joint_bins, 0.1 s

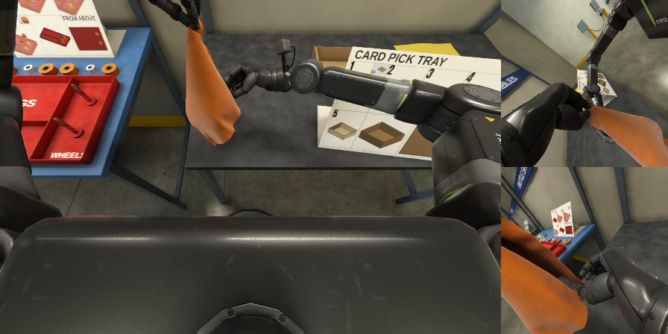R joints 72 35 -88 98 100 -18 43, 463 68 176, -33 82 -47, 93 38 0, 17, tips 15 33 123, 21 64 125, 4 65 125, -13 68 122, -27 69 109. L joints 78 44 -43 99 118 -82 -42, 420 111 382, 12 -33 -93, 16 94 -31, 0, tips 18 -48 121, 21 -60 127, 4 -51 123, -13 -49 121, -27 -51 110. Torso joints 326. Base. Head 0 66. Camera 61 1 573, 39 0 -92, 0 -100 0

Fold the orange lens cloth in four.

128 128 128 128 127 128 129 65 128 128 128 128 128 128 128 128 128 128 128 128 128 128 128 128 128 128 128 128 128 128 0 128 128 128 128 128 128 128 128 128 128 128 128 128 128 128 128 128 128 128 128 128
